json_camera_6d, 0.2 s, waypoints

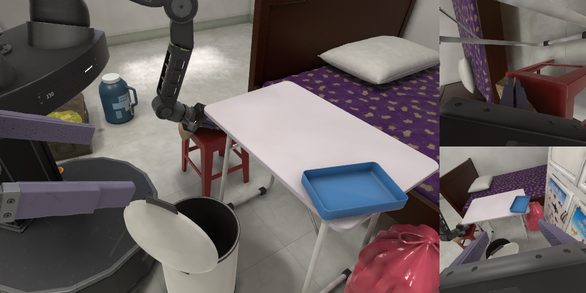R -132 15 326, 70 8 71, 59 51 -63, 110. L -4 -82 1198, 73 20 66, -62 60 50, 2. Camera 1082, 1 -78 -62
{"right": {"position": [-0.132, 0.015, 0.326], "rotation": [0.411, -0.858, -0.308, 0.588, 0.508, -0.630], "gripper": 0.110}, "left": {"position": [-0.004, -0.082, 1.198], "rotation": [0.297, 0.771, -0.563, -0.621, 0.604, 0.500], "gripper": 0.002}}

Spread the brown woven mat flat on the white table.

{"right": {"position": [-0.132, 0.015, 0.326], "rotation": [0.410, -0.858, -0.308, 0.589, 0.507, -0.629], "gripper": 0.110}, "left": {"position": [-0.005, -0.120, 1.192], "rotation": [0.386, 0.683, -0.620, -0.538, 0.712, 0.450], "gripper": 0.001}}
